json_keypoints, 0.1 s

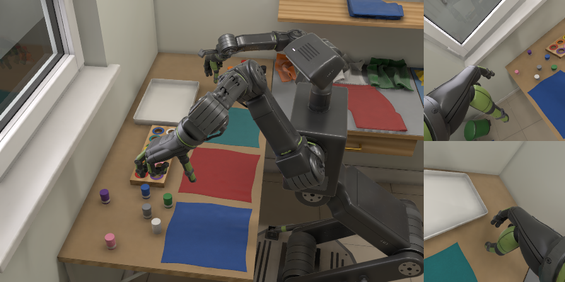R 461 -443 111, 1 0 -100, 62 -78 1, 46, tips 15 16 124, 23 77 126, 7 78 125, -10 40 66, -22 39 60. L 349 474 393, 0 0 -100, -100 0 0, 96, tips 15 12 123, 23 -106 124, 6 -106 125, -10 -40 66, -22 -39 60. Base. Camera 52 1250 1141, 19 -76 -62, -97 -23 -1
{"right": {"points": [459.6, -443.8, 230.5, 440.6, -417.4, 110.3, 481.7, -469.4, 110.7], "thumb": [14.8, 16.2, 124.5], "index": [23.5, 77.5, 125.7], "middle": [6.6, 77.5, 125.2], "ring": [-10.1, 39.8, 66.1], "little": [-21.7, 39.5, 59.7]}, "left": {"points": [349.0, 474.1, 513.2, 290.9, 474.0, 393.2, 406.9, 474.1, 393.1], "thumb": [15.1, 12.3, 123.0], "index": [23.2, -105.5, 124.3], "middle": [6.2, -106.2, 125.3], "ring": [-10.3, -39.8, 66.3], "little": [-21.6, -38.9, 59.8]}, "base": [0.0, 0.0, 0.000]}

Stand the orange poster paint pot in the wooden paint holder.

{"right": {"points": [447.4, -489.6, 227.8, 431.0, -461.6, 107.6, 464.8, -518.8, 108.1], "thumb": [14.9, 16.0, 124.5], "middle": [6.6, 77.6, 125.2], "ring": [-10.2, 39.9, 65.8], "little": [-21.1, 39.3, 59.0]}, "left": {"points": [348.8, 473.9, 513.4, 290.6, 473.7, 393.5, 406.6, 473.8, 393.3], "thumb": [15.1, 12.0, 123.1], "index": [23.1, -105.7, 124.2], "ring": [-10.4, -39.9, 66.3], "little": [-21.3, -38.9, 59.6]}, "base": [0.1, -0.1, 0.000]}
